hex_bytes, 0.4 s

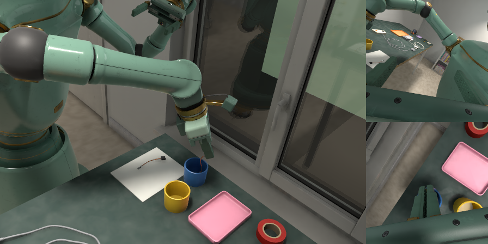R 104 528 630, 38 92 1, 2 1 -100, 3. L -69 360 1030, -47 7 -88, -86 -26 44, 110. Camera 627, 5 58 82, 100 -8 0

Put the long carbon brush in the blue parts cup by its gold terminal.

6AB7CC8F7800800800F53800800800800800800000
